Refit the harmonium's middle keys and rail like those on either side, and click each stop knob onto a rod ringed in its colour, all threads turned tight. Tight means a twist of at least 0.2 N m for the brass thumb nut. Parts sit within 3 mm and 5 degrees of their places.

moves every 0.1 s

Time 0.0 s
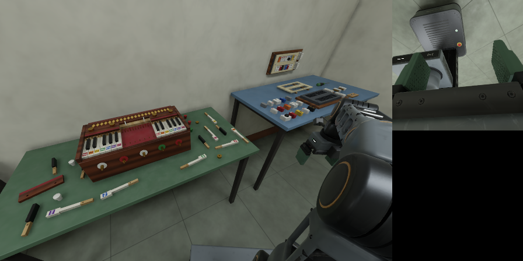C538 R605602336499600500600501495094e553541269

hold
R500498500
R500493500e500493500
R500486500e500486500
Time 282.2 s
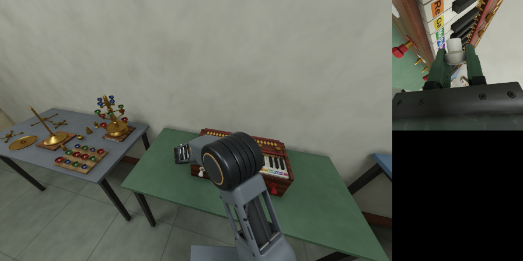C538 R516645381557559557497431573025e519558301

R544503457523528516500
R544506458525528516500
R542514460524526515500
R538523463523524514500
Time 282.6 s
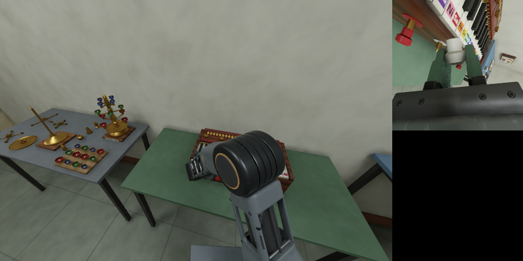C538 R534649364566553553537416539025e524552295

R535531466522521513500
R533536467522520512500
R531540470521518511500
R528543473519516509500
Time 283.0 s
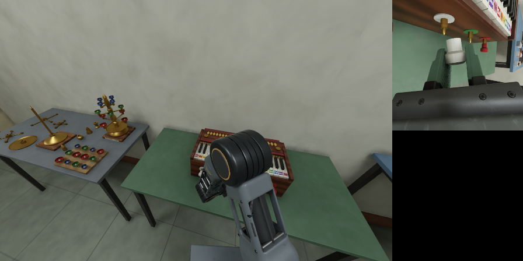C538 R548664351572548550556417500025e523557302

R522543483514512507500
R516540495510508505500
R511524510505504503500
R509508519502502501500
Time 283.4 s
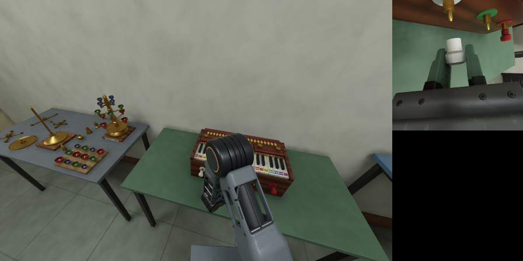C538 R555677350574547548560421484025e522570315

R505500515
hold
hold
hold
R500500501
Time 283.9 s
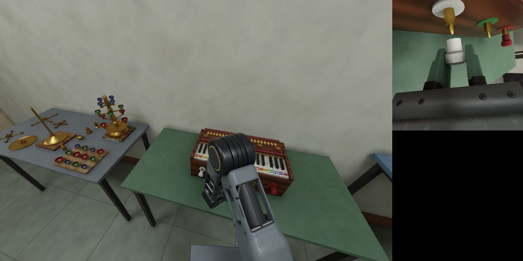C538 R555677353575546548560422483025e523570316

R500500502
R500500504
R501500505
R501500505
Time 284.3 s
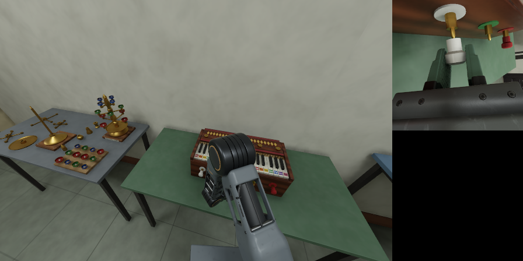C538 R555677355575546548560422483025e524570316

R502500505
R502500505
R501500506
R501499505
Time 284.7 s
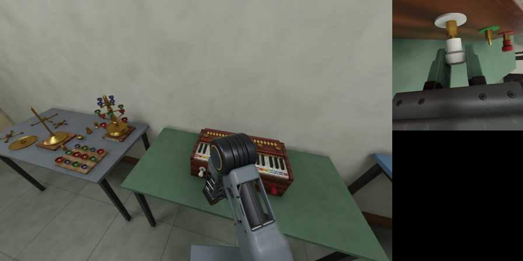C538 R556677356575547548560422483025e524571317

R501499503
hold
hold
R501500503
R501500505
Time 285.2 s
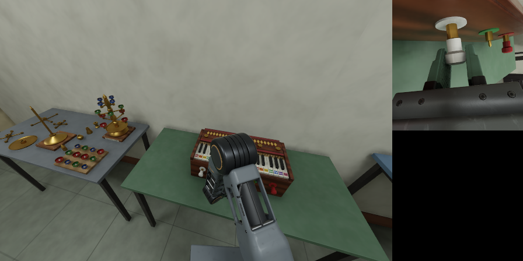C538 R556677357575547548560422483025e525571317

R502500506
R502500508
R502500508
R502500509
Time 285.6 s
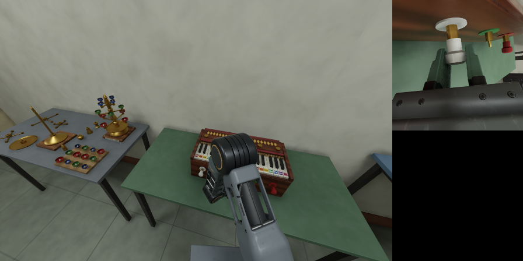C538 R556677358575547547560421483025e525571318

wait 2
R501500504
R500500500
R499500499
R500500499
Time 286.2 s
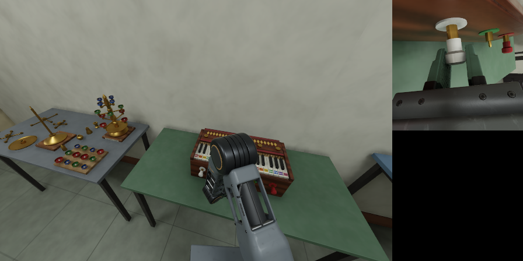C538 R556677357575547547560422483025e525571317

R500500499
hold
R500500499500499500511
R500500500
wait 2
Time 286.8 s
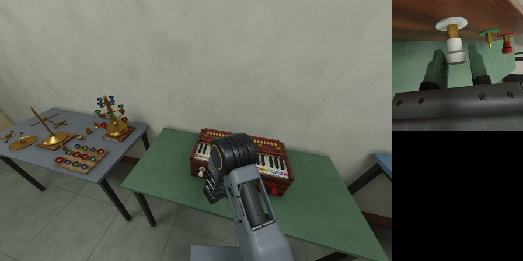C538 R556677357574547548560422484036e525571317

hold
hold
hold
R497500488
R494497478
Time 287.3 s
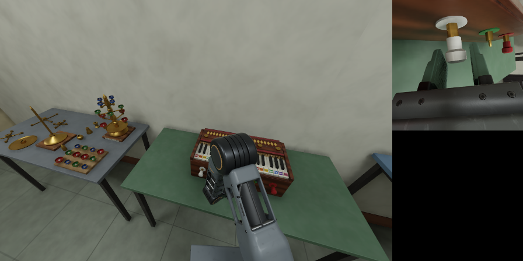C538 R556677356574547548560422484036e524570316

R494483479500501503500
R497467489500502507518
R501456500500503515500
R505453509499505523500
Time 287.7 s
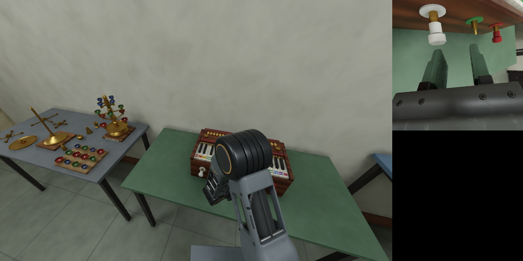C538 R554666350570555546568429482037e528557304

R509459514497509530500
R510466517497512533500
R509475518497512530500
R509481518497512527500
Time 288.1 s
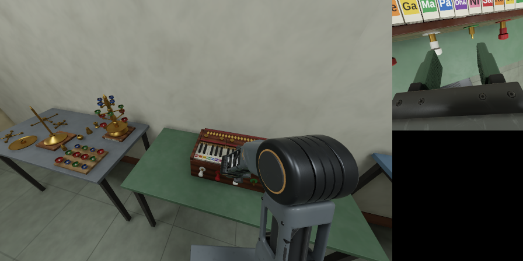C538 R557651357545582535589463472054e541545285

R510488517496514525500
R512494517495517523500
R518499520493523523500
R525500524491529524500
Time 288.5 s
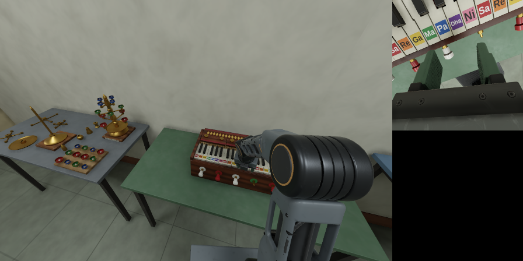C538 R563647365521596520586492450054e547546289

R531500526491533521500
R536500527492537517500
R543500526494540511500
R549500525496541506500
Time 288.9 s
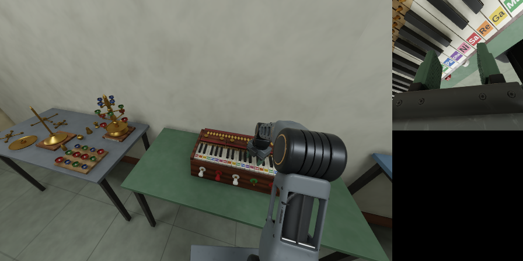C538 R576647375502600504556502417054e557556303

R554499523500541503500
R556499520504541501500
R558498517509540503500
R559498514513539505500
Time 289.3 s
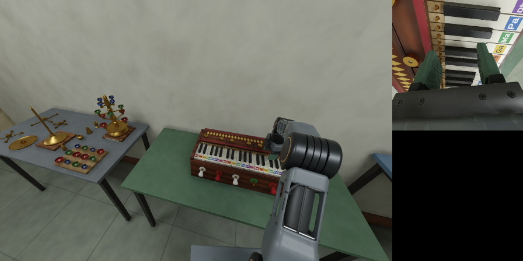C538 R601647385499600507492506401054e569566310

R557498511517537510500
R555498509519534514500
R552498506520530519500
R547499503521526523500
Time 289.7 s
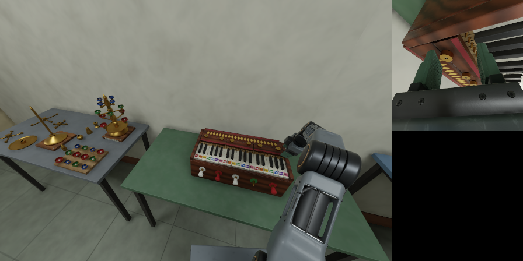C538 R622647389490595530447521417054e582572308

R543506501522522528500
R539516500521518530500
R531534499517513525500
R522549499512508519500
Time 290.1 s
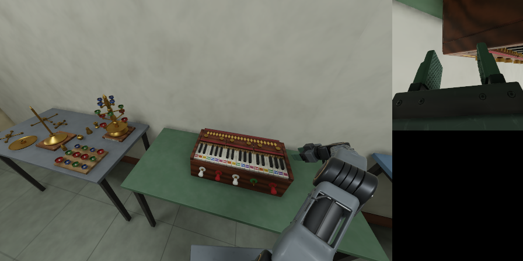C538 R641653389468571563417511446054e598587305

R513559499508505514500
R509559500506503510500
R506549499504502507500
R504536499503501505500
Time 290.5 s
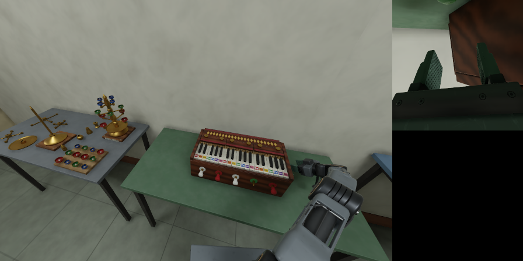C538 R645677389461559571413501450054e605610306

R503519500
R501507500
hold
hold
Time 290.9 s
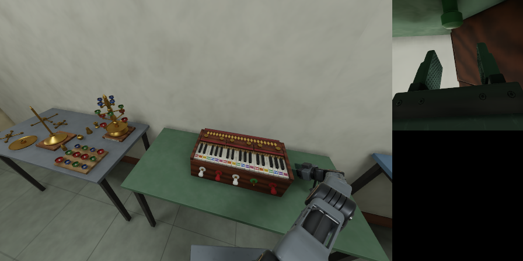C538 R646682389460557572413500451054e606616306

R498508503500500500486
R495517505
R496520505
R499516503
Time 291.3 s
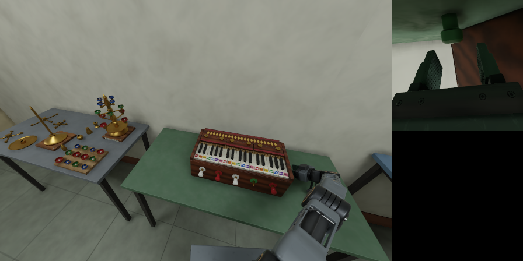C538 R645687390460557572413500451053e605622306

R500514500
R499513500
R500510500
R500506500
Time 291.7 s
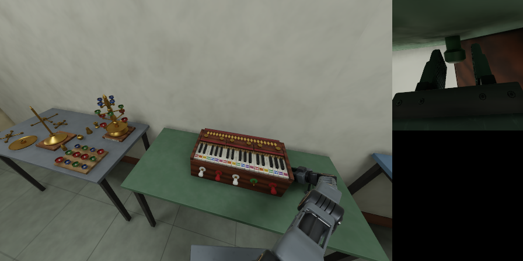C538 R645693390460557572413500451040e605628306

R500502500
hold
R500500500500500500460
hold
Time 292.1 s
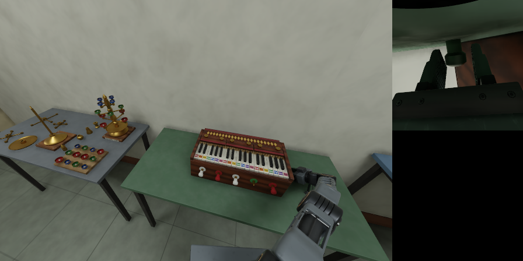C538 R645693390460557572413500451040e605629306

hold
hold
hold
hold
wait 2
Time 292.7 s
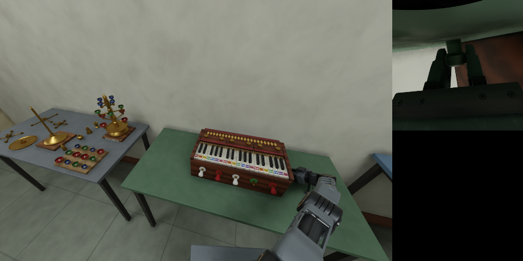C538 R645693390460557572413500451025e605629306

R500487500
R499472500
R497456498501499498500
R493448496502497496500
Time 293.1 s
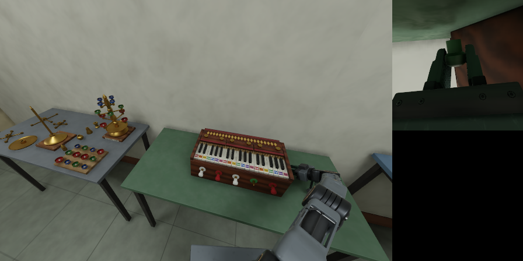C538 R644686390460557572413500451025e605616306

R490441493503495495500
R486440491504494494500
R483439489505492492500
R478443487507490489500
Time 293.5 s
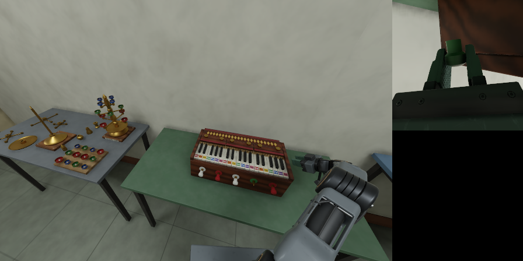C538 R639658387460556572418512445025e601590303

R469456481510486484500
R460472474513482479500
R453485469515478476500
R451495469516477475500
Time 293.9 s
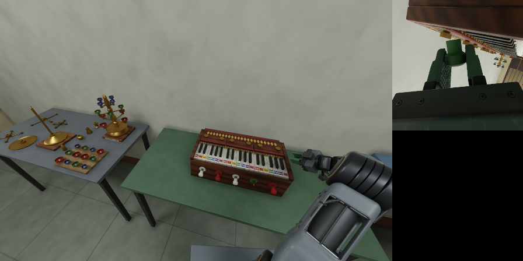C538 R624644376459555573441544433025e591568296

R450501468517477474500
R448502467517477472500
R448502467517477472500
R449504467518477473500
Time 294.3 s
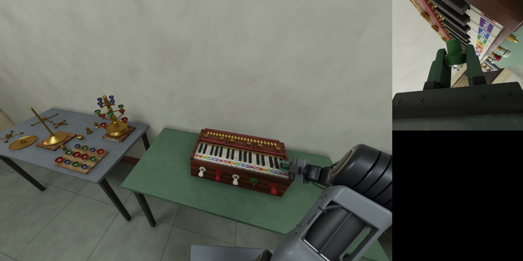C538 R602645363457554572487575436025e580556288

R449507467518477473500
R452513469517479475500
R457526473516481477500
R463540477514484480500
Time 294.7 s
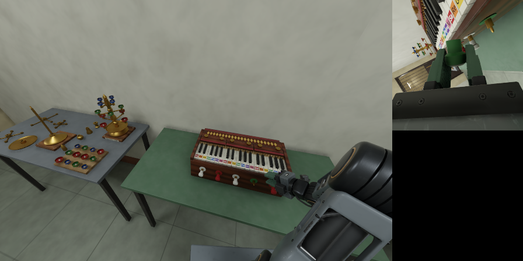C538 R582650349454552572533585460025e574551284

R468549480512486483500
R472550483510488485500
R480549490508491488500
R489543499505494492500
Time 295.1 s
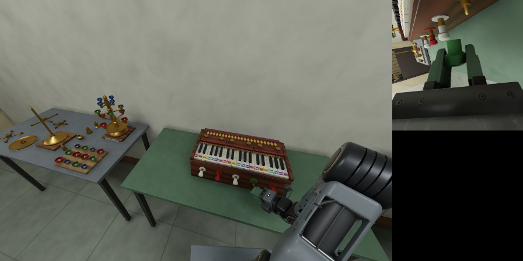C538 R571668343453551572555581478025e583562295

R498527512
R504509520501499498500
R504501516
hold
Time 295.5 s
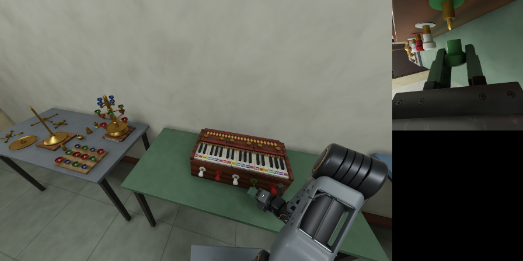C538 R571678348453551572560578483025e585568302

hold
hold
R501499501
R501499503
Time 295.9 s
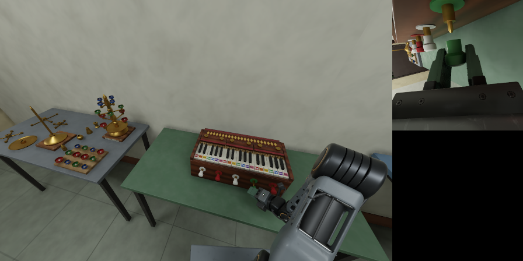C538 R571678349453551572560578483025e585568302

R501500505
R501500505
R501500504
R501500504
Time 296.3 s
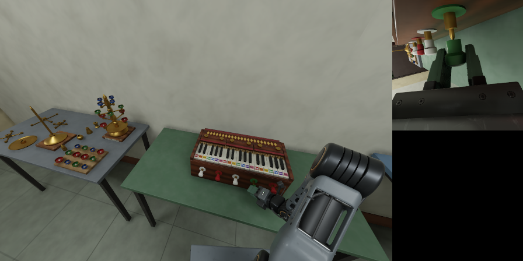C538 R571678350453551572560578483025e584568303

R501500504
R501500505
R501500504
R501500504
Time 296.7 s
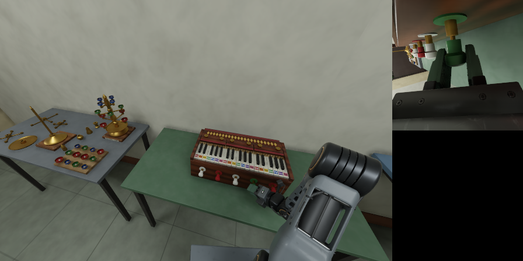C538 R572678352453551572560578483025e584569303

R501500503
R501500502
hold
hold
R501500502
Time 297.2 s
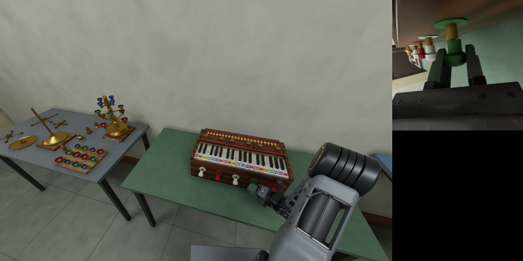C538 R572678353453551572560578483025e584569304

R501500504
R502500506
R502500507500500500500
R503500508
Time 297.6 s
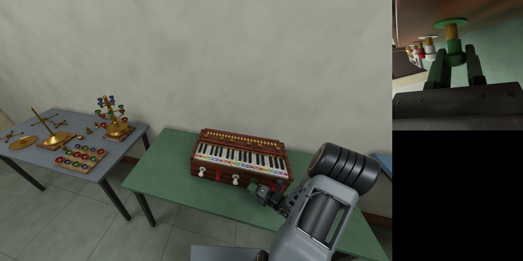C538 R572678354453551572560579483025e584569304

R503500509
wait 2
R503500511
R504500512
hold
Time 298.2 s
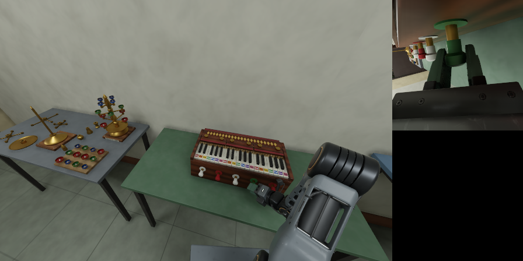C538 R572678354453551572560579483025e584569305

hold
R502500505
R500500499
R500500498
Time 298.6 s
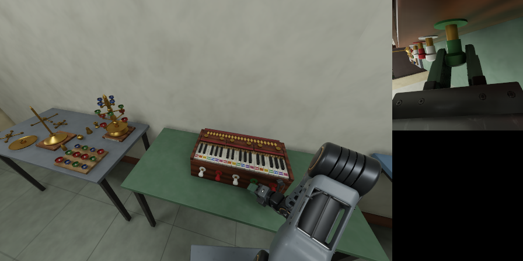C538 R572678353453551572560579483025e584569303

hold
hold
R500500499500500500511
R500500500
hold
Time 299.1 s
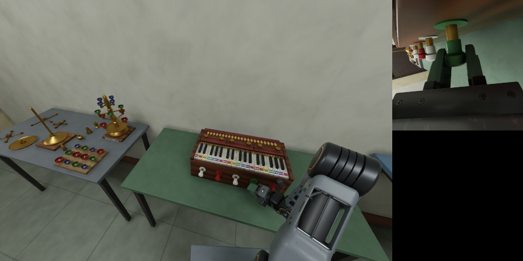C538 R572678353453551572560579483025e584569304

hold
hold
hold
hold
hold
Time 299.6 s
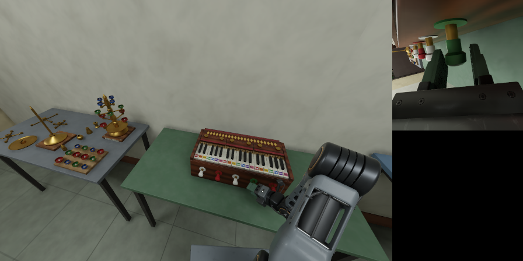C538 R572678353453551572560579483036e584569304

R497499489
R494497478
R493488475
R494477480500500500540
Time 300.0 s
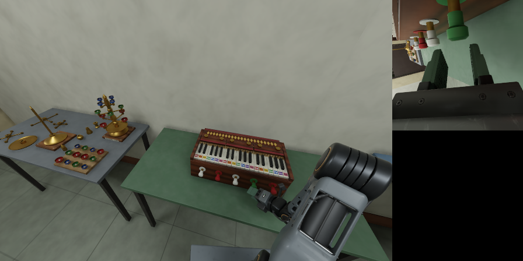C538 R570674345453551572560578483036e584566300

R496471486500500500540
R497473492500500500540
R499483497500500500540
R500494499500500500540
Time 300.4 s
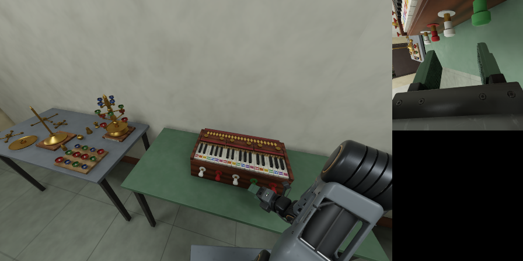C538 R569665342453551572560578483059e578557292

R500500500500500501540
hold
hold
hold
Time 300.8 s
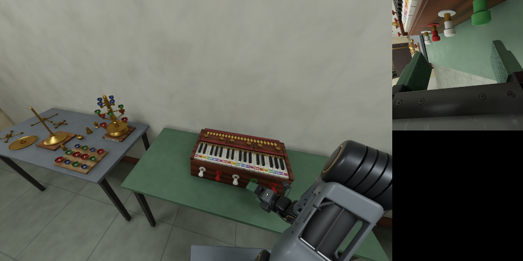C538 R569665342453551572559579483094e579557292

hold
hold
hold
hold
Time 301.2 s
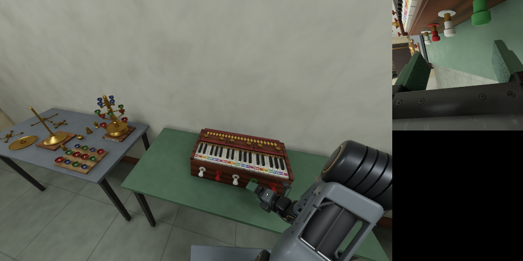C538 R569665342453551572559579483094e579557292

hold
hold
hold
